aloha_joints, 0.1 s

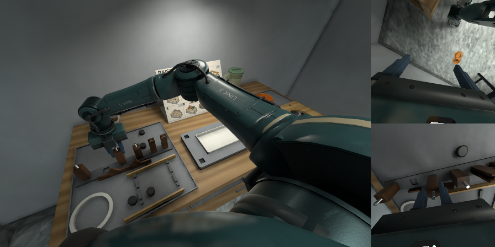R joints 93 9 -109 72 -82 73 69, 517 -17 95, 0 0 -100, -14 -99 0, 27. L joints 117 104 -86 133 106 -116 132, 237 409 283, 1 0 -100, -98 -18 -1, 110. Torso joints 404. Base. Head -35 42. Camera 98 -48 539, 61 -43 -67, -58 -82 0
[2.035, 1.818, -1.505, 2.317, 1.851, -2.016, 2.307, 1.00, 1.615, 0.156, -1.900, 1.250, -1.429, 1.281, 1.208, 0.25, 0.404, 0.000, 0.000, 0.000, -0.617, 0.733]

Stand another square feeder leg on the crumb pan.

[2.035, 1.819, -1.505, 2.317, 1.851, -2.016, 2.307, 1.00, 1.694, 0.173, -1.854, 1.278, -1.380, 1.360, 1.208, 0.00, 0.404, 0.000, 0.000, 0.000, -0.616, 0.732]
